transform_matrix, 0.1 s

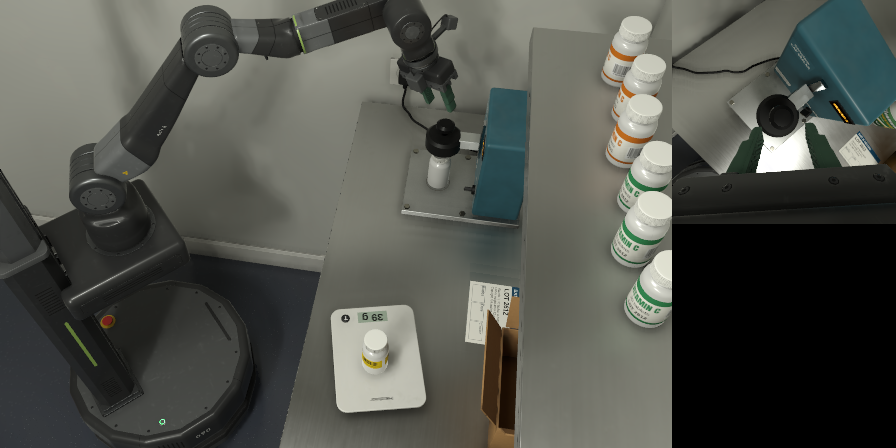R 722 -347 277, 32 -17 -93, 18 -96 23, 48. Camera -26 -1118 1278, 32 51 -80, 83 -56 -3
matrix: 0.932 0.178 0.316 0.722 0.239 -0.957 -0.165 -0.347 0.273 0.229 -0.934 0.277; gripper: 0.048

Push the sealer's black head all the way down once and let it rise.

matrix: 0.932 0.179 0.315 0.684 0.239 -0.957 -0.164 -0.327 0.273 0.228 -0.935 0.295; gripper: 0.088
